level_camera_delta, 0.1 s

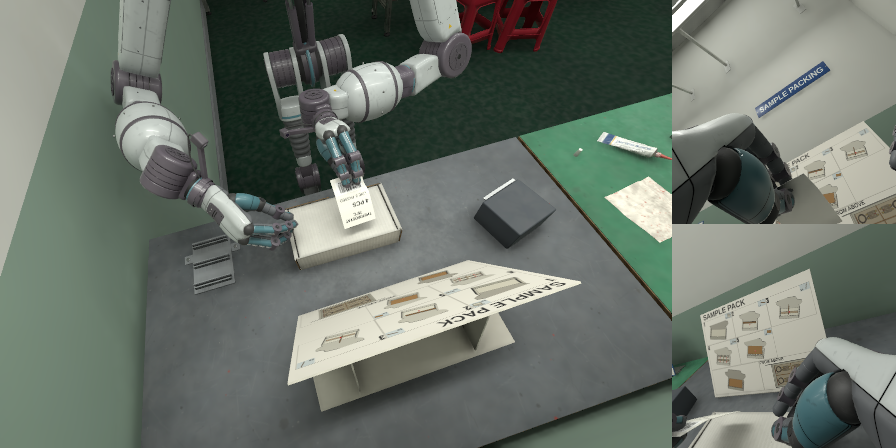R -150 550 328, 78 58 23, 28 1 -96, 2, tips 21 47 153, 30 69 155, 6 70 155. L -15 523 413, 32 46 -83, -25 89 39, 0, tips 22 -53 152, 30 -69 154, 6 -70 154. Base. Camera 1489, -7 86 50, 100 8 0

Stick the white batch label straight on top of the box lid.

R500500500500500500501t500500500i500500500m500500500 L473500494501503502500t501494498i500505498m500502499
